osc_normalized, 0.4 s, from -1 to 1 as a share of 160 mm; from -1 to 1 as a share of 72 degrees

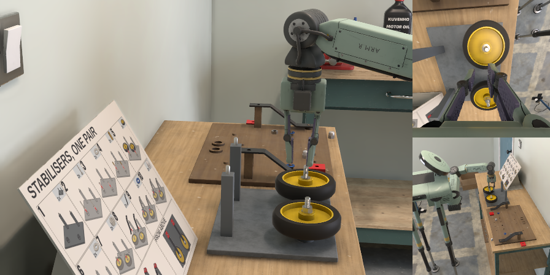R 620 172 134, 0 1 -100, -99 17 0, 26. Base. Camera 785 1391 551, 2 -95 -30, -100 -2 0

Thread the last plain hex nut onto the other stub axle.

[-0.001, -0.671, -0.023, -0.003, 0.000, 0.268, 0.56, 0.000, 0.000, 0.000]
